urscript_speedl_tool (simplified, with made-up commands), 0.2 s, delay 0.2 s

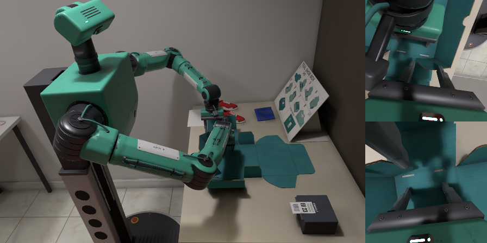R 99 922 1106, 3 91 42, 100 0 -8, 79. L 56 837 1160, -3 100 -7, -100 -2 7, 56. Base. Camera 940, -7 55 83, 99 12 0

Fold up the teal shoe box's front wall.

right: speedl(in_tool([0.000, 0.000, 0.000, 0.00, 0.00, 0.00]), a=5)
right: rq_move(71)
left: speedl(in_tool([-0.001, -0.065, 0.028, 0.00, 0.00, 0.00]), a=5)
left: rq_move(125)
set_base([0.000, 0.000, 0.00])
